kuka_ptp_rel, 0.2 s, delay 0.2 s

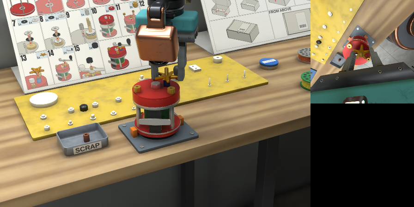R joints -28 -1 106 0 75 -95, 574 277 129, 0 0 -100, -83 -55 0, 41. Base. Camera -62 898 515, 66 -60 -45, -69 -73 -3

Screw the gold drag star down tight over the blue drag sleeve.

PTP_REL {A1 -0.17, A2 0.06, A3 -0.16, A4 -0.09, A5 0.15, A6 23.02}
GRIP(36.4)
